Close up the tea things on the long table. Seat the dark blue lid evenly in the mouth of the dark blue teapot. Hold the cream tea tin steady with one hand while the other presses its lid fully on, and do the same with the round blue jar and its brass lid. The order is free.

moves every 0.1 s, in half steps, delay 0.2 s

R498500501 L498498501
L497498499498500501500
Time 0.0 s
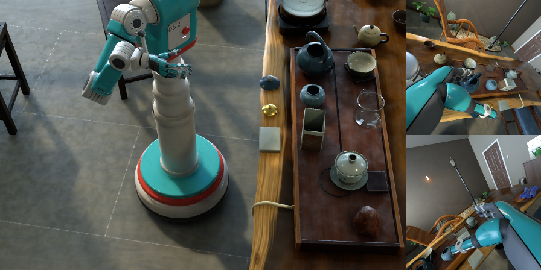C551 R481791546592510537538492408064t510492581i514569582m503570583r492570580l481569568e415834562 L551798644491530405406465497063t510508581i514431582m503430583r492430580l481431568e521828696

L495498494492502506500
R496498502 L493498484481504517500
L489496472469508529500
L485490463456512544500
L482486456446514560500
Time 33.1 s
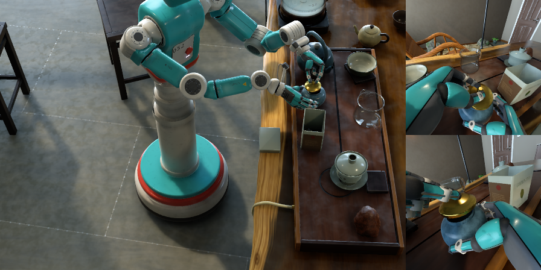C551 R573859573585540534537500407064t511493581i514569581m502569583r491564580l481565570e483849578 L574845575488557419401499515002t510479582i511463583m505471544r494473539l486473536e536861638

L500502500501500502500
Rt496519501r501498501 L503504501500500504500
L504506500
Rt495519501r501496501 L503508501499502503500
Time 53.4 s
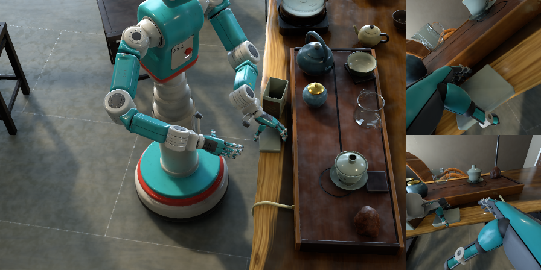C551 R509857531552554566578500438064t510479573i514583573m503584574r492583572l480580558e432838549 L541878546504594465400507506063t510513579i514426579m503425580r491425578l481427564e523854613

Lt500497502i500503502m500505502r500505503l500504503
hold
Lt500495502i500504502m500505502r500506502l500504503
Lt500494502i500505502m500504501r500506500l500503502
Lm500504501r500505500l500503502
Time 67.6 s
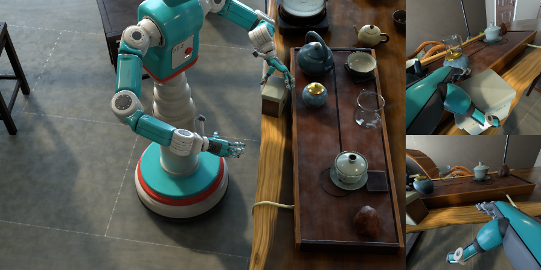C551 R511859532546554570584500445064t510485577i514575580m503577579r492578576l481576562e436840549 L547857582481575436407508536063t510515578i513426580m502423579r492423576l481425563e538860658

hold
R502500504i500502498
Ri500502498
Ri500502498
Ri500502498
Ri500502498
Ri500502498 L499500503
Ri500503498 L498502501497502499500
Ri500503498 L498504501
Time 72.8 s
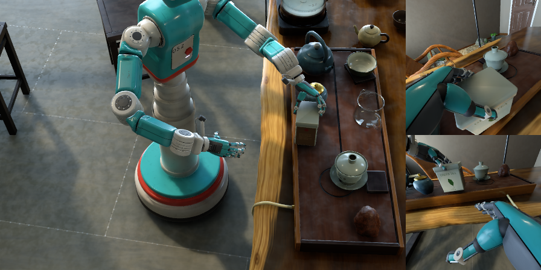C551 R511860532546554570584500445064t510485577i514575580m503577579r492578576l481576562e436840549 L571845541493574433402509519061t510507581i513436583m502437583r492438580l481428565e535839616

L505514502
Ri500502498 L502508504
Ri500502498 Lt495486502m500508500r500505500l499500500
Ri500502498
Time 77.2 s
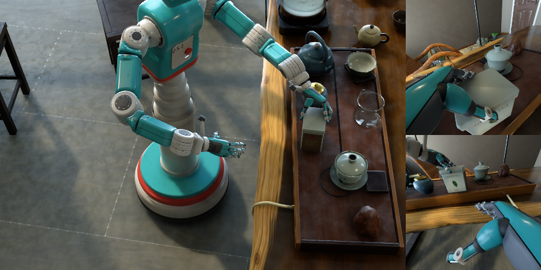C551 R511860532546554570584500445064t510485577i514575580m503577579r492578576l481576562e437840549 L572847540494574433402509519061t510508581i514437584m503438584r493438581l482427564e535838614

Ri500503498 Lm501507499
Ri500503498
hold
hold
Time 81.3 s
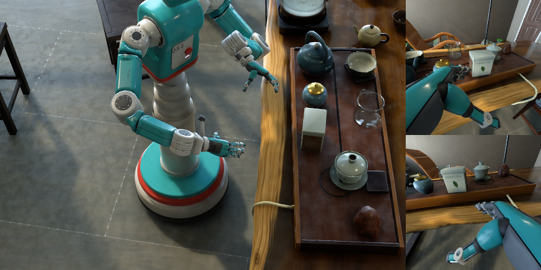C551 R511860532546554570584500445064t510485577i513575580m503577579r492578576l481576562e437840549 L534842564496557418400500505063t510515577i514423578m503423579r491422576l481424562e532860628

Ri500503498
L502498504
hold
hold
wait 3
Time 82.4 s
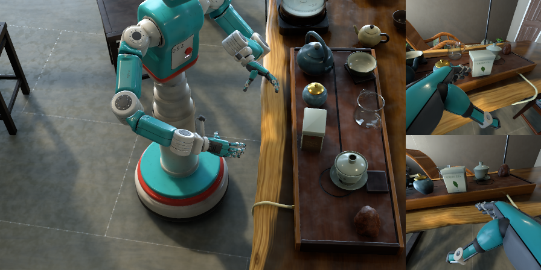C551 R511860532546554570584500445064t510485577i513576579m503577579r492578576l481576562e437840549 L534842564496557418400500505063t510515577i514423578m503423579r491422576l481424562e532859628

Ri501502498
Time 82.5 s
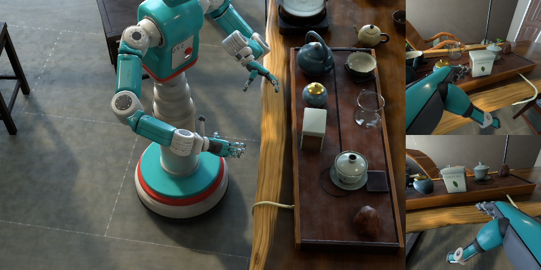C551 R511860532546554570584500445064t510485577i513576579m503577579r492578576l481576562e437840549 L534842564496557418400500505063t510515577i514423578m503423579r491422576l481424562e532859628

hold
hold
Ri500502498
Ri500502498
Ri500502498
Ri500502498
Ri500502498
Ri500502498
Ri500503498
Ri500503498
hold
hold
Ri500502498
Ri500502498
Ri500502498
Ri500502498
Ri500502498
Ri500502498
Ri500503498
hold
hold
hold
hold
hold
hold
hold
hold
Ri500501498
Ri500501498
hold
Ri501502498
Ri501502498
Ri501502498
Ri500502498
Ri500503498
Ri500503498
hold
hold
Ri500502498
Ri500502498
Ri500502498
Ri500502498
Ri500502498
Ri500503498
Ri500503498
hold
hold
hold
hold
Ri500502498
Ri500502498
Ri500502498
hold
hold
hold
hold
hold
hold
hold
hold
hold
Ri500501498
Ri500501498
hold
Ri501502498
Ri501502498
Ri500502498
Ri500502498
Ri500503498
Ri500503498
hold
hold
hold
hold
hold
hold
Ri500502498
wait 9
Ri500501498
Ri500501498
hold
Ri501502498
Ri501502498
Ri500502498
Ri500502498
Ri500503498
Ri500503498
hold
hold
hold
hold
hold
hold
hold
hold
Ri500502498
Ri500501498
Ri500501498
Ri500502498
hold
hold
hold
hold
hold
hold
hold
Ri501502498
Ri501502498
Ri500501498
Ri500502498
Ri500502498
Ri500502498
Ri500502498
Ri500502498
Ri500502498
Ri500503498
Ri500503498
hold
hold
hold
hold
hold
hold
hold
Ri501502498
Ri501501498
Ri500501498
Ri500502498
hold
hold
hold
Ri500502498
Ri500502498
Ri500502498
done
